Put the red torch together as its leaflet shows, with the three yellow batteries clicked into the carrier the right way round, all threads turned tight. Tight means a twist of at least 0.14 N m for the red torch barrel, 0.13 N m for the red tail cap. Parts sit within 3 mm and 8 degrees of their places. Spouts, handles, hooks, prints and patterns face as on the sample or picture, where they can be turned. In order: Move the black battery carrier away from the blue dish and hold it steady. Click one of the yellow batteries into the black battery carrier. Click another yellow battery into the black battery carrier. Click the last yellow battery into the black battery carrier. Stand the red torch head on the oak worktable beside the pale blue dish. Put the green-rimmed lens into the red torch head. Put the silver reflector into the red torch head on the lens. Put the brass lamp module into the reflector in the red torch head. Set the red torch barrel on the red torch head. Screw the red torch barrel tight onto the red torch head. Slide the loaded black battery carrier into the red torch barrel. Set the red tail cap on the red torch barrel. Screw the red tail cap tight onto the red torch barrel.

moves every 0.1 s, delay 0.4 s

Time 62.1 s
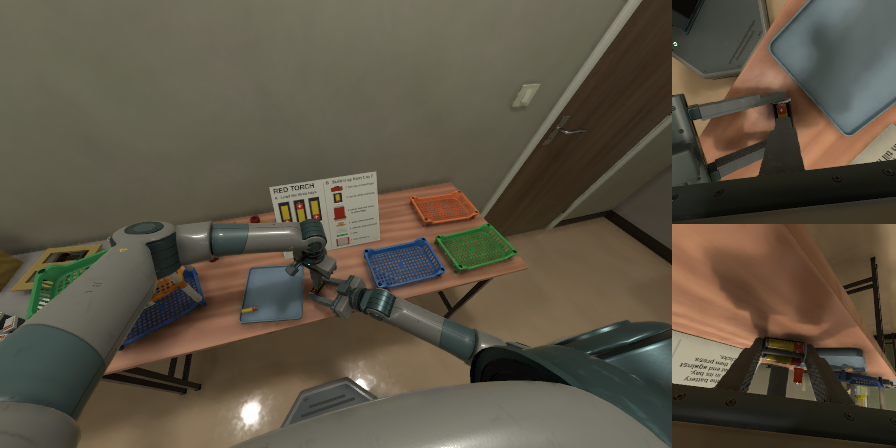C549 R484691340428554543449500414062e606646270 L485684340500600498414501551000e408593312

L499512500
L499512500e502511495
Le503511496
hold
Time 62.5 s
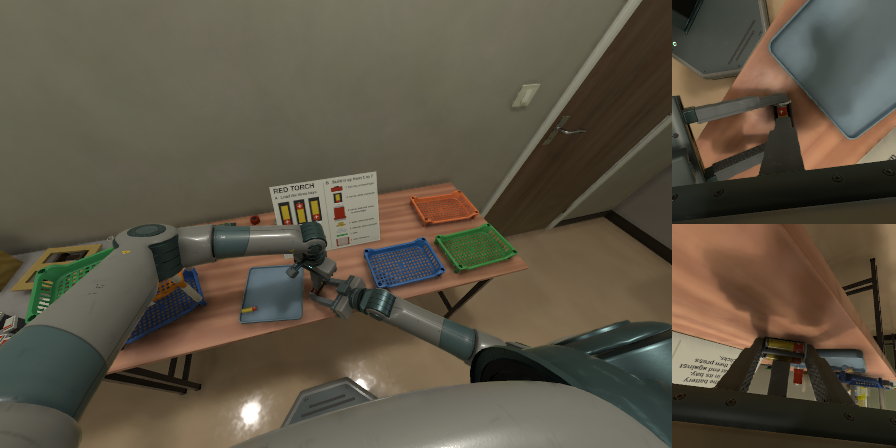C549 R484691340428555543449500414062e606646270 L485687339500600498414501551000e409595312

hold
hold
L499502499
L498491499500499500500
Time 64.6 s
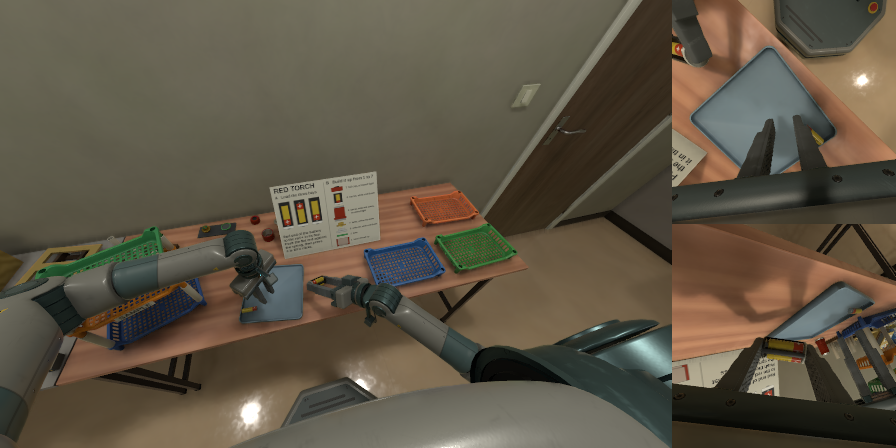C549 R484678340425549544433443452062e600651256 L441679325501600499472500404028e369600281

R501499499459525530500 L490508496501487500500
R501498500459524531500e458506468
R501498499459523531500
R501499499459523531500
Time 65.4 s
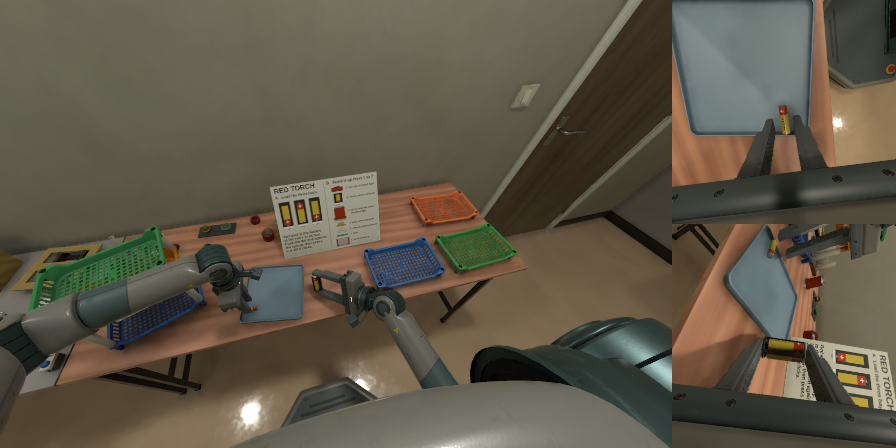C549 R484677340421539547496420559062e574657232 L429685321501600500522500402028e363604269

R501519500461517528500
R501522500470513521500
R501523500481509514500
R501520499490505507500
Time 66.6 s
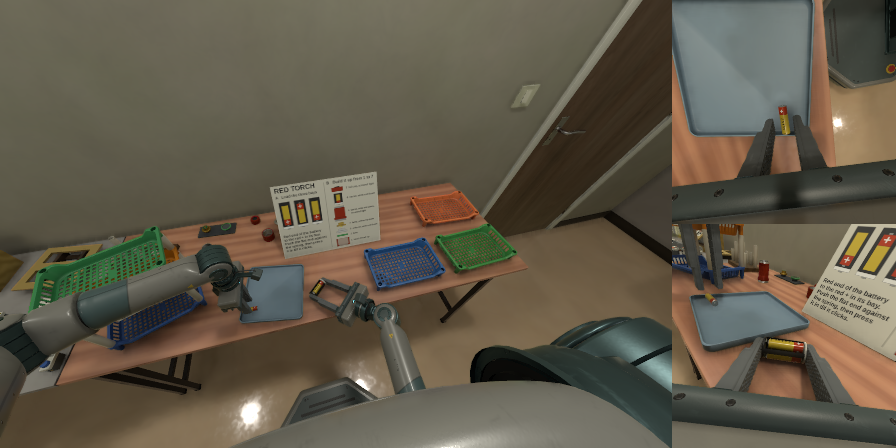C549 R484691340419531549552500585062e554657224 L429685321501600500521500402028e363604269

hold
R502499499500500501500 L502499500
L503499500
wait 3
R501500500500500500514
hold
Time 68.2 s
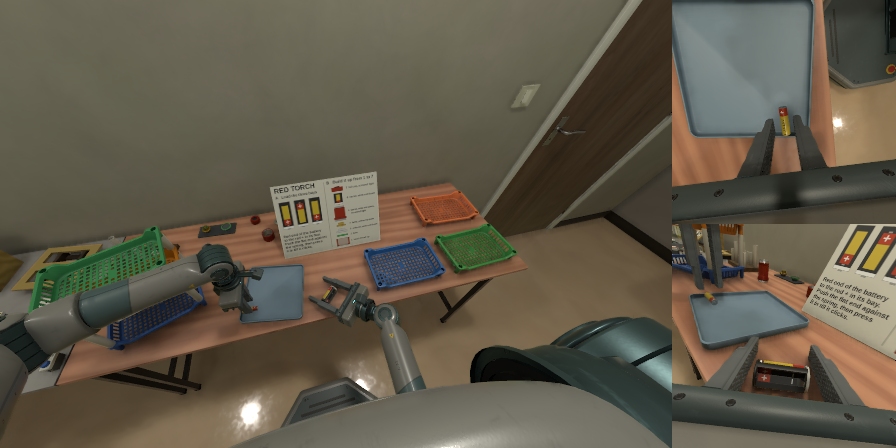C549 R485690340419531549552500586076e554657224 L429685321500600500521500402028e363604269

R533485480498500497500 L500508499
R530492481498500496500 L501505500
R526498484498500497500e514494486
R519501487498500497500
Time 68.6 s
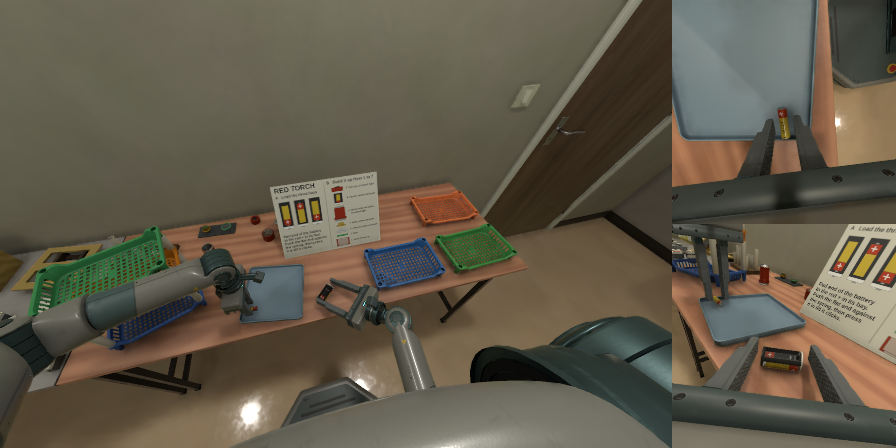C549 R494684335419531549552500585076e560655217 L428691321500600499522499403028e364606269

R513502491
R507501495
hold
hold
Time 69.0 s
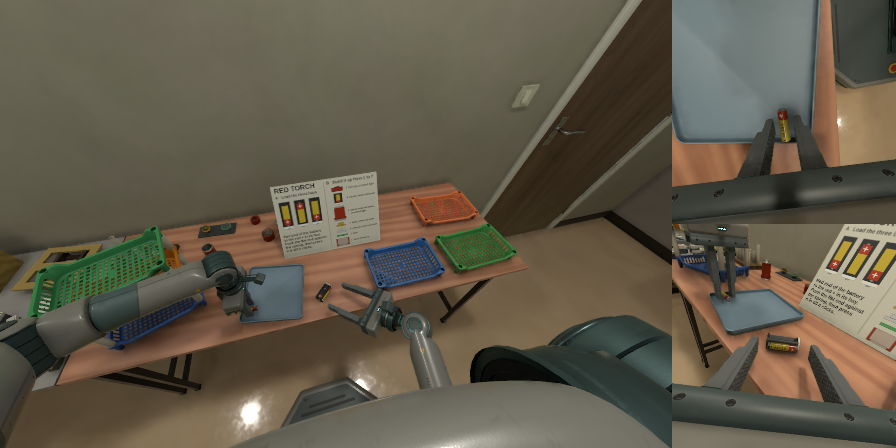C549 R503683329420536549552500585076e566653212 L428692321500600499522499403028e365607269

hold
hold
hold
hold
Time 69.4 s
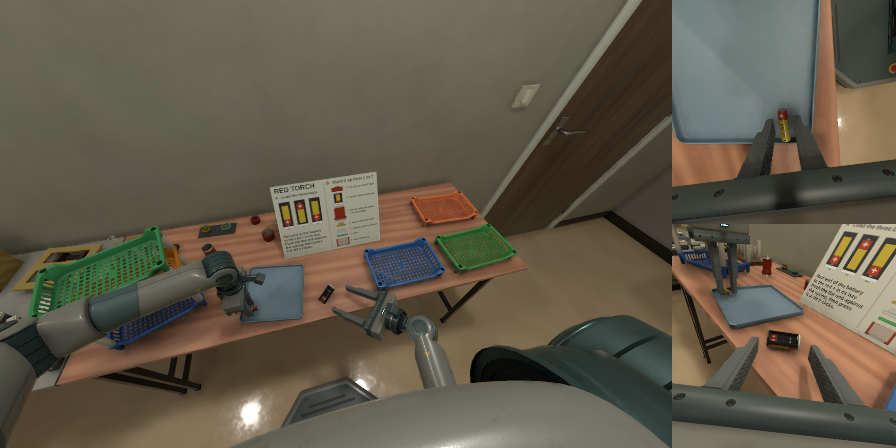C549 R505683328421537548552500585076e567652211 L428692321500600499522499403028e365607269

hold
hold
hold
L500499499500500500472
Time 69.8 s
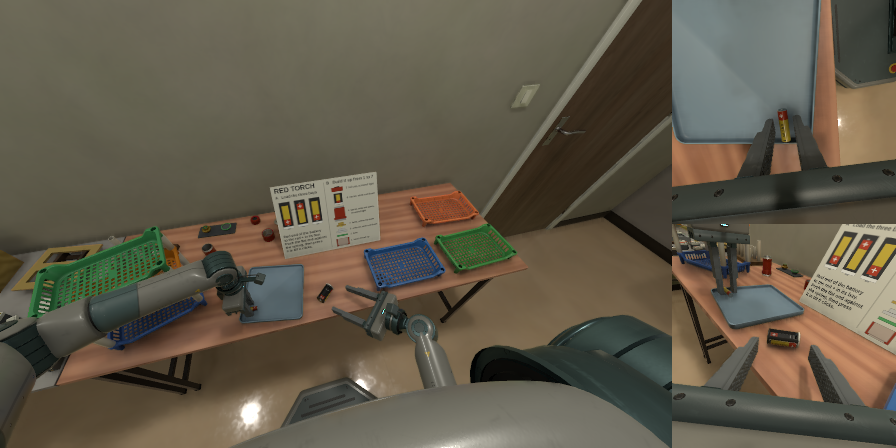C549 R505683328421537548552500585076e567652211 L428692321500600499522499403028e365607269

hold
hold
hold
R500499500500500499500 L501497499
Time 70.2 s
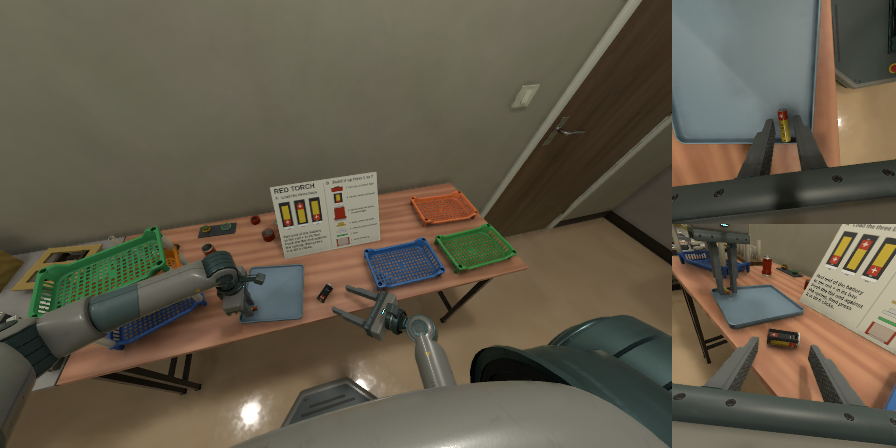C549 R505683328421537548552500585076e567652211 L428692321500600499522499403019e365607269

R496498502497499495500 L502489499500501501500
R491497504494499490500 L504479500500504500500
R488496507491498485500 L512473504498514499500
R487497508490499483500 L522471507496527498500
R487499509490499483500 L533476510495539497500
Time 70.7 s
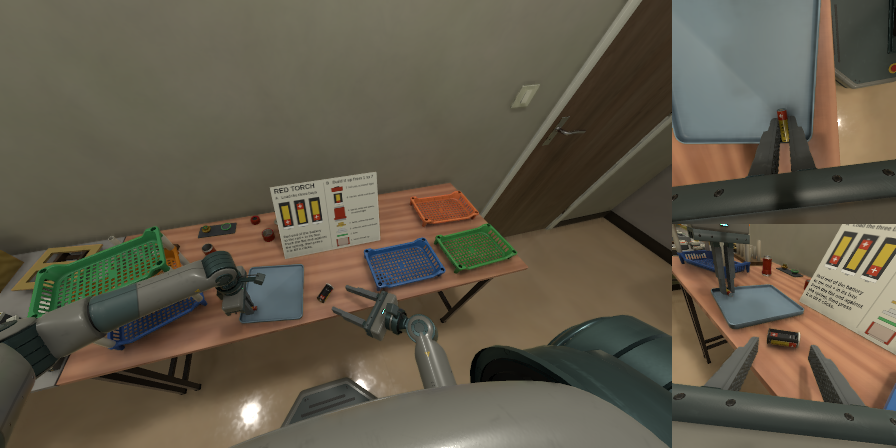C549 R505683328421538548552500585076e567653211 L428692321500600499522499402013e364607269

R487502509491499486500 L540482512494547496500
R487507509494499490500 L543488513494551494500
R488511508 L544491514494552493500
R488514506 L545493513494553492500
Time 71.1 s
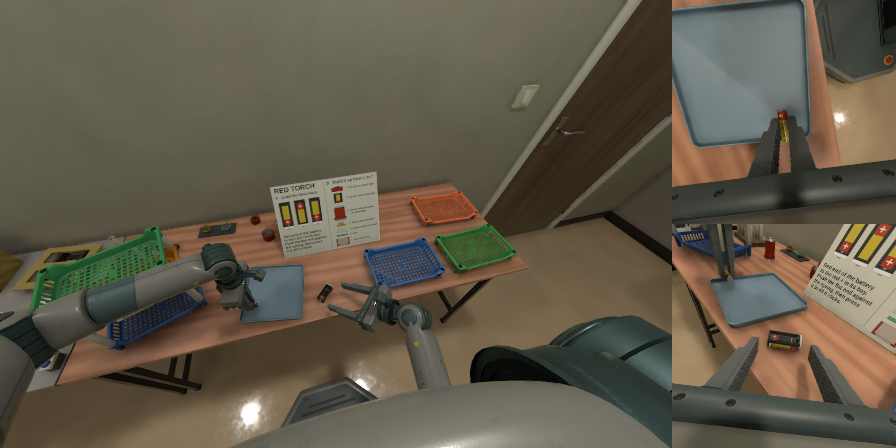C549 R500682330428555542550500586076e560656220 L433684323501600497502497400013e367602276

R488514506 L545494513495553490500
R488513506 L544496513496553489500
R490512505e489501505 L544497513496552488500
R492509504 L544498514496552487500
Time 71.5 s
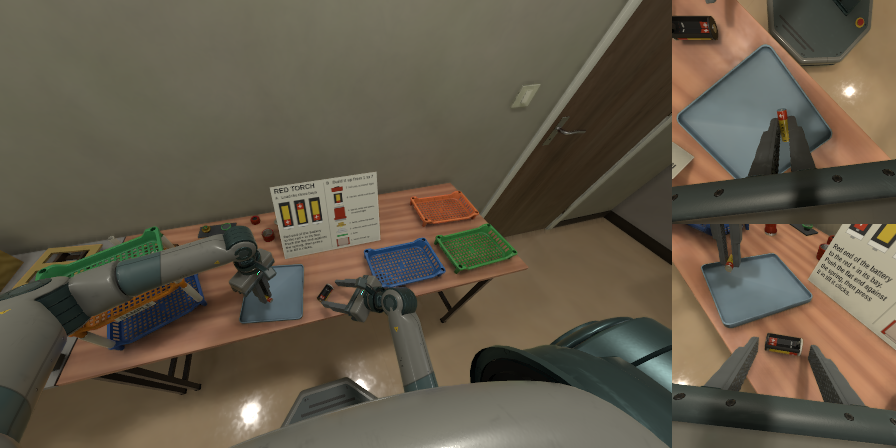C549 R496685333434565538550500587076e555657226 L447680327503599488445492417013e377599290

R495507503 L544499514496552485500
L544500514497552484500
R499501500 L542503513498549484500
L536505510498542486500
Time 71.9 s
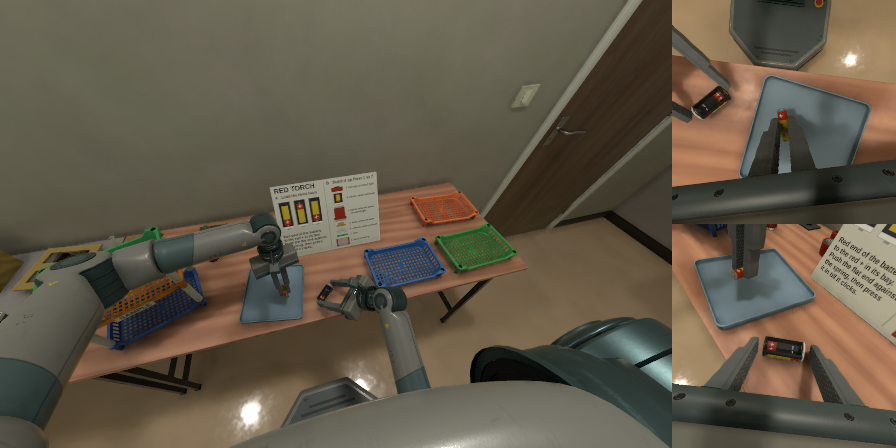C549 R491690335434565537549500587076e552658227 L462679332506598479406498465013e390598301

R500499499500500500460 L528506508499532488500
R500499499500500500460 L518506505500522491500
R500499499500500500460 L511504502500513494500
R500499499500500500490 L505502501500507497500
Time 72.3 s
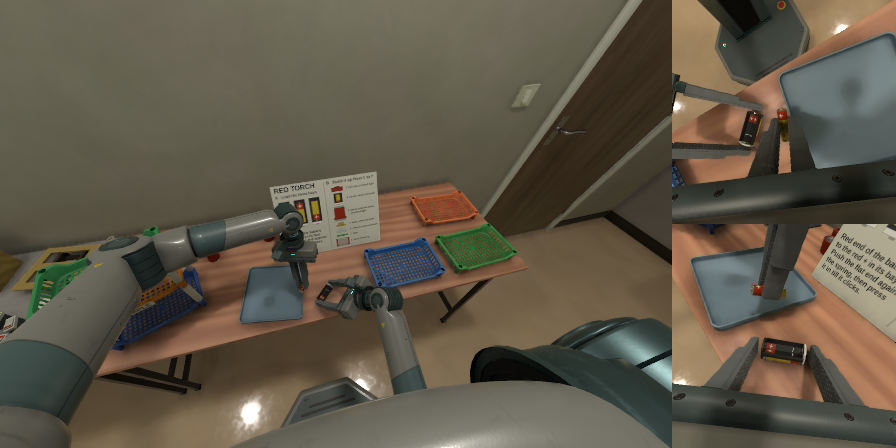C549 R490691336434566537549500587076e551658228 L477679337509595470404516524013e405598309

R500499499500500500490 L502500500
R500499499500500500490
hold
hold
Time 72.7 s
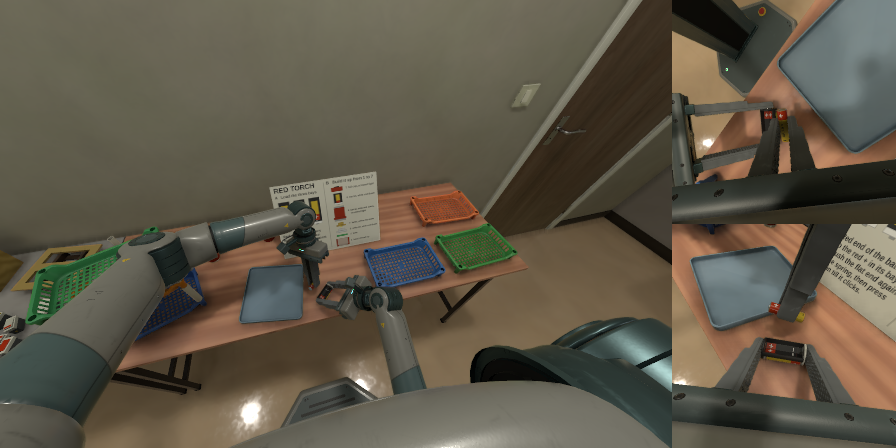C549 R490691336434566537549500587062e551658228 L483681339510594467416526547013e411599310

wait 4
L499499499
R499499499
hold
hold
R500499499
hold
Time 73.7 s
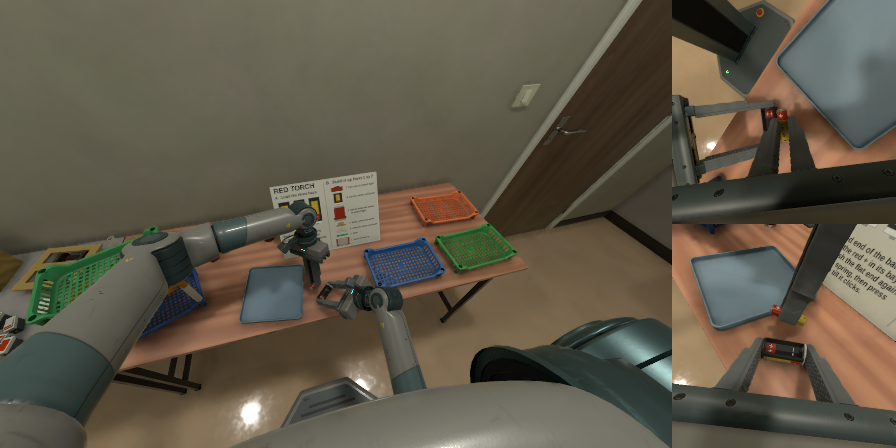C549 R490691336434566537550500587062e551658228 L483681339510594467416526548013e411599310

hold
L506500494502501502500
L513502490504501504500
L519503486506501505500
L519504486506501505500
L515506489
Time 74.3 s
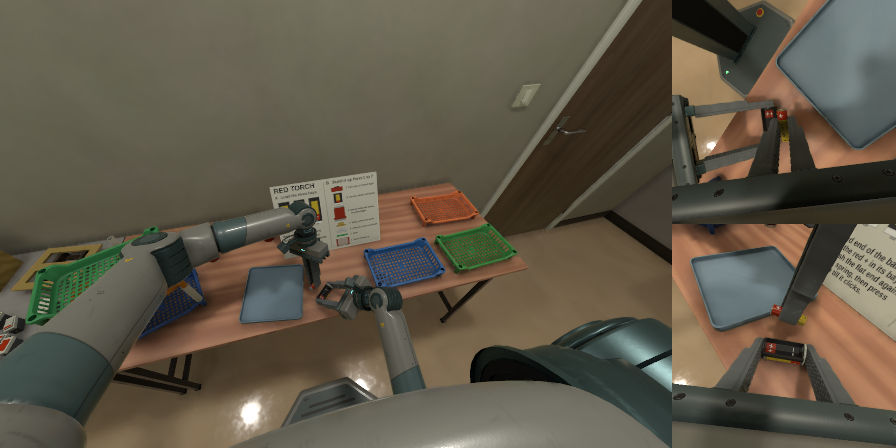C549 R490691336434566537549500587062e551658228 L483681339510594467416526548013e411599310

L509508494502501502500
L504509497
L501508499
L502505502501500499500
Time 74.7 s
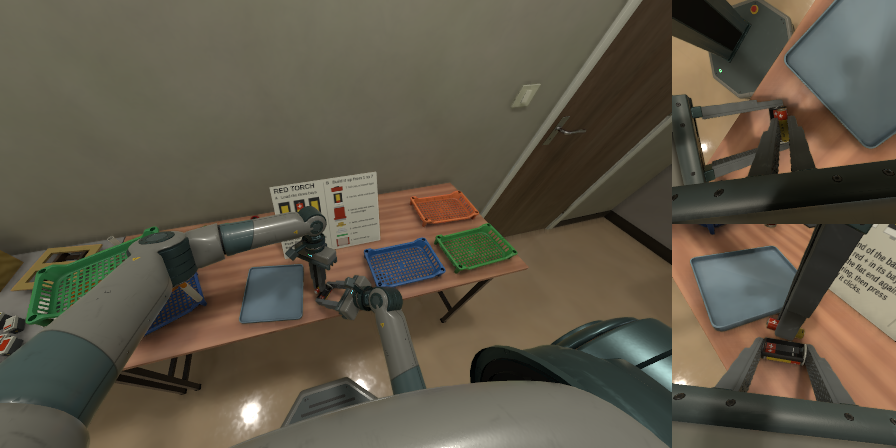C549 R490691336434566537549500587062e550658228 L489683335504596473416517551013e415599311

L503503505502499499500
L504501504
L503500503502500499500
L502500501506499496500
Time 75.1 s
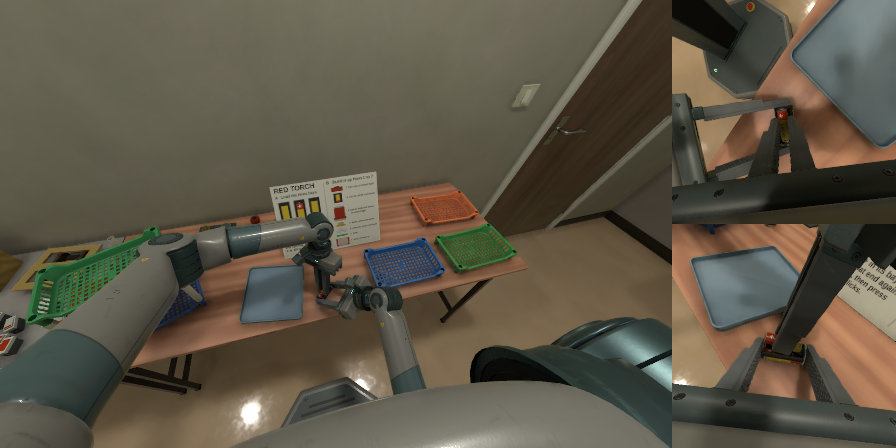C549 R490691336434566537550500587062e551658228 L490686334503596474416516551013e417601311

L501501500510498493500
L500501500514497491500
L501500499514497491500
L501499500511498493500
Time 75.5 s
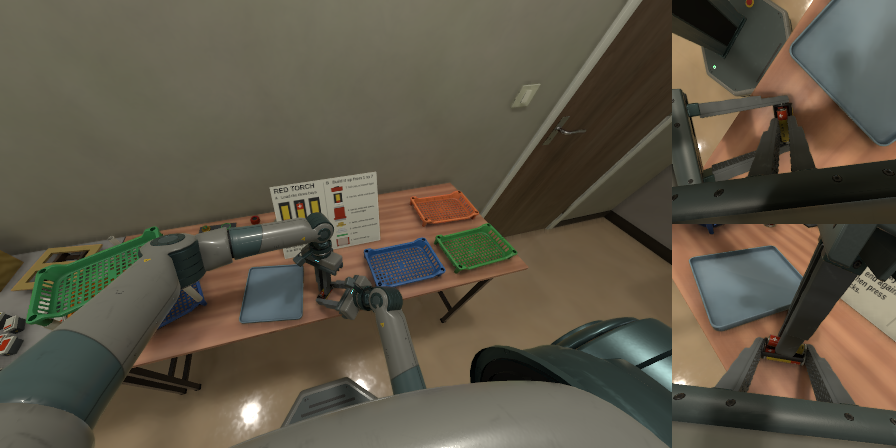C549 R490691336435566538550500587062e550658228 L491687335504597475416516551013e416601311

hold
hold
hold
hold
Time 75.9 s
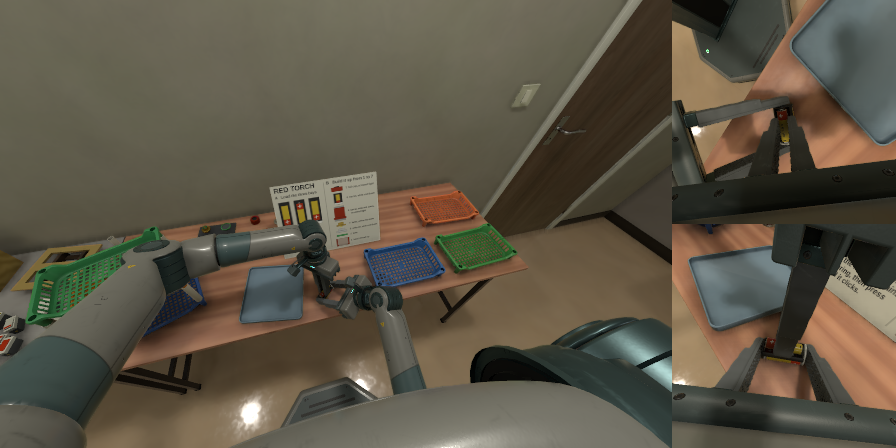C549 R490691337435566538550500587062e551658228 L491687335513599489416516551013e407603307

hold
L501498501501500500510
L501498501501500500507
hold
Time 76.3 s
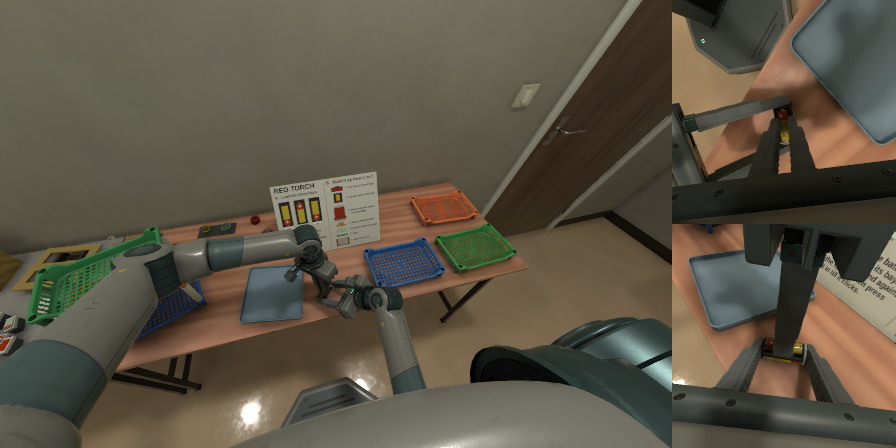C549 R490691337435566538550500587062e550658228 L491687335515599492416517551013e406603306

hold
L499496499501500499500
L497490498501499499500
L496488498502499499500
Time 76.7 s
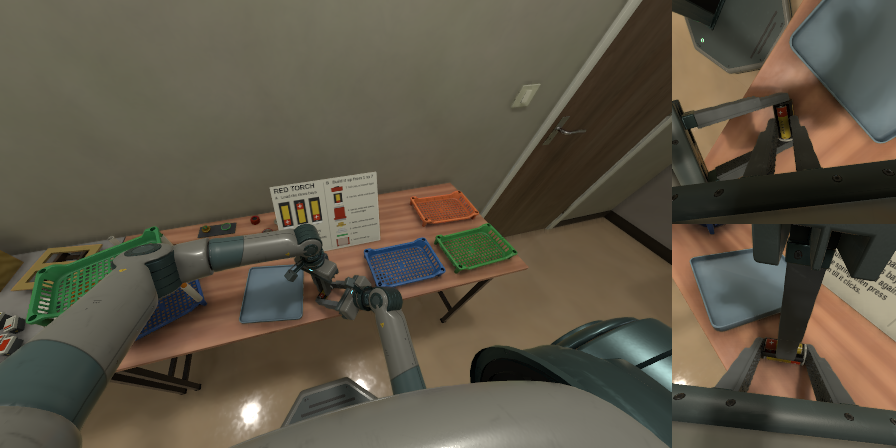C549 R490691336434566537550500587062e551658228 L491687336515599493416516551020e406603306

L497491498
L499495498
hold
hold
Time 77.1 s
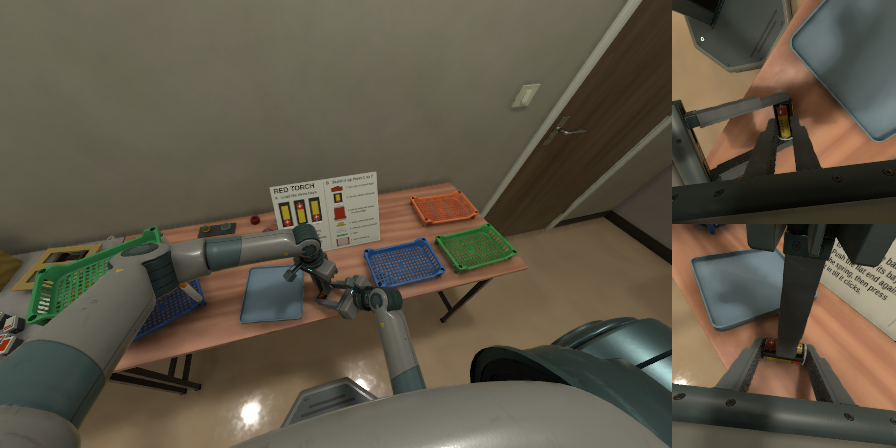C549 R490691336434566537549500587062e551658228 L491685335516599494416516551020e404602306

hold
L500500499500500500480
hold
hold
hold
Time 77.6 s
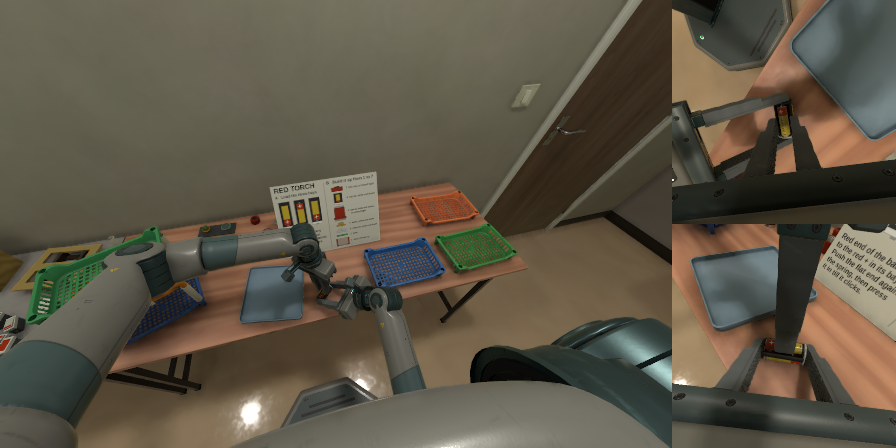C549 R490691336434566537549500587062e551658228 L490684335516599495416516551020e403602306

L500501499e501505498
L501505499
L502509498
L502511498
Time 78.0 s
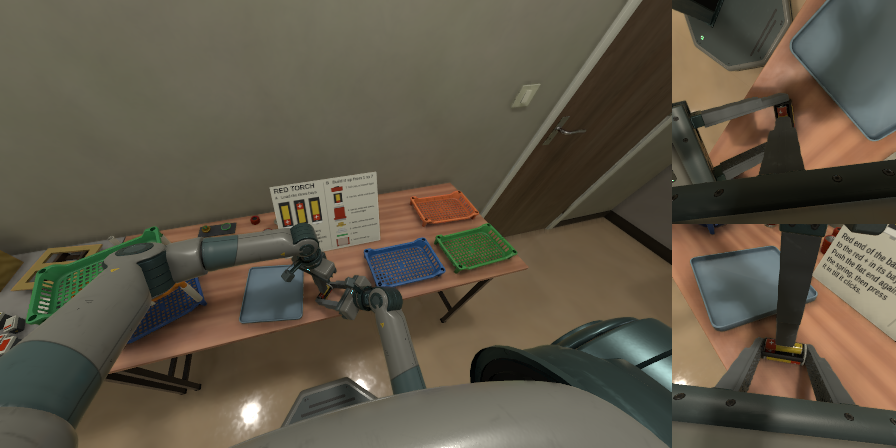C549 R490691336434566537549500587062e551658228 L490684335516599495416516551000e403602306

L502511498
L502513497
L502512497
hold
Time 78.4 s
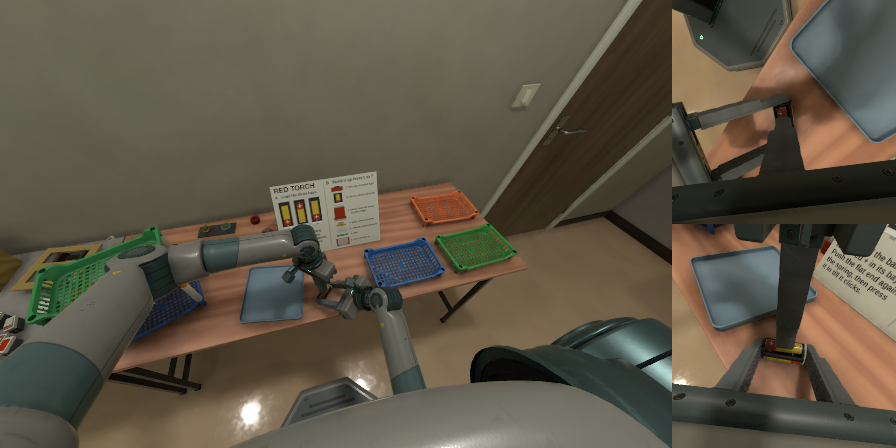C549 R490691336435566537550500587062e551658228 L491686335516599495416516551000e404604305

L502512497
hold
hold
L501503498
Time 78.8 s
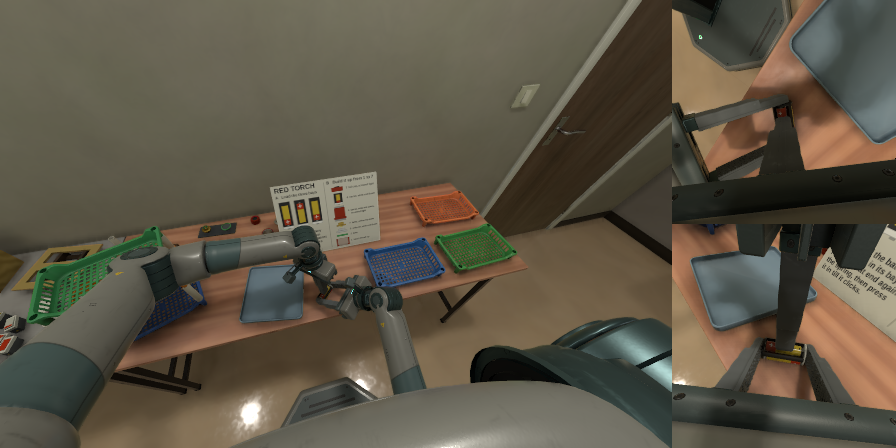C549 R490691337434565538550500587062e551658229 L491687336516599495416516551000e405604306

L499494499
L498486499
L497479500
L498480500
R500499499500500500514 L499486500
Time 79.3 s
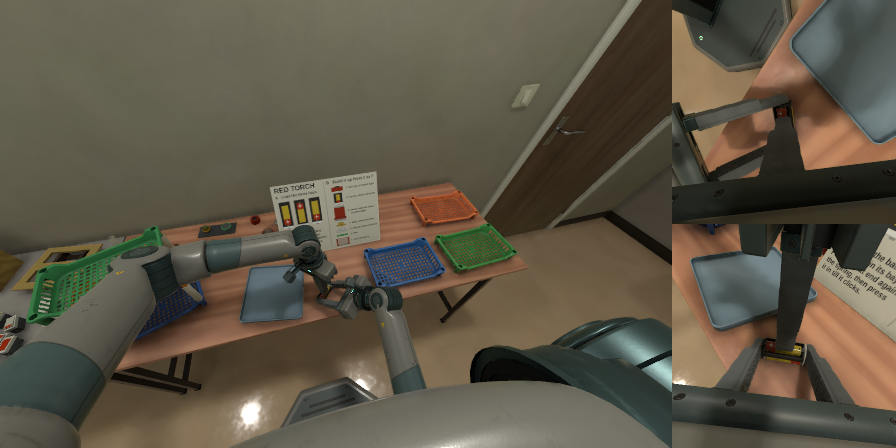C549 R490691336434566537550500587062e551658228 L491687335515599494416516551000e404604305

L499492500
hold
hold
hold
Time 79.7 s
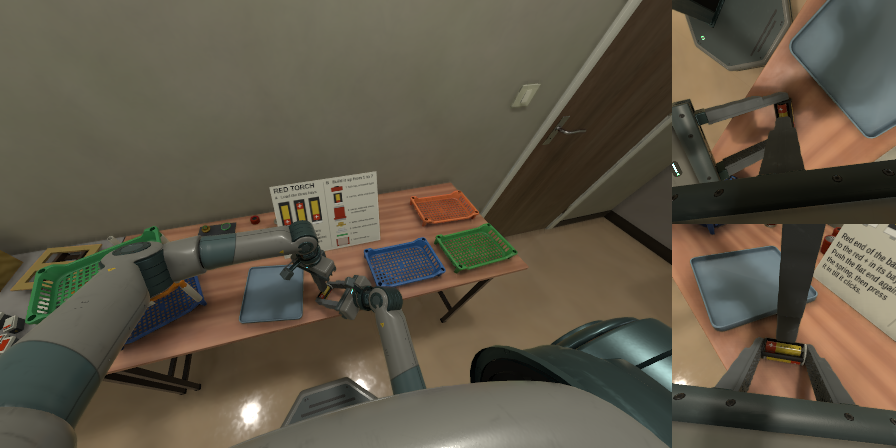C549 R490691336434566537549500587076e551658228 L490680335516599495416516551000e402601306

hold
R501498498
R506492496
R511484493
R517475489
R521469488
